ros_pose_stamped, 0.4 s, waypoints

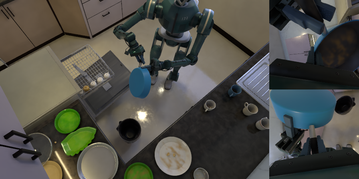R 477 -142 1050, 35 57 -74, 0 -79 -61, 21. L 552 -113 1093, 62 -74 26, 52 14 -84, 3. Base. Camera 1205 61 2158, -40 -15 -90, -34 94 0
right_pose: {position: {x: 0.4772, y: -0.1420, z: 1.0496}, orientation: {x: -0.932, y: 0.055, z: -0.167, w: 0.316}}
right_gripper: {position: 0.0205}
left_pose: {position: {x: 0.5516, y: -0.1130, z: 1.0928}, orientation: {x: -0.054, y: 0.606, z: -0.654, w: 0.450}}
left_gripper: {position: 0.0028}
base: {forward: 0.0000, left: 0.0000, turn_left: 0.000}

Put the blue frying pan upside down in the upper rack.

right_pose: {position: {x: 0.4767, y: -0.1409, z: 1.0507}, orientation: {x: -0.931, y: 0.051, z: -0.170, w: 0.318}}
right_gripper: {position: 0.0004}
left_pose: {position: {x: 0.5514, y: -0.1121, z: 1.0946}, orientation: {x: -0.053, y: 0.602, z: -0.657, w: 0.451}}
left_gripper: {position: 0.0001}
base: {forward: -0.0117, left: -0.0214, turn_left: 0.000}
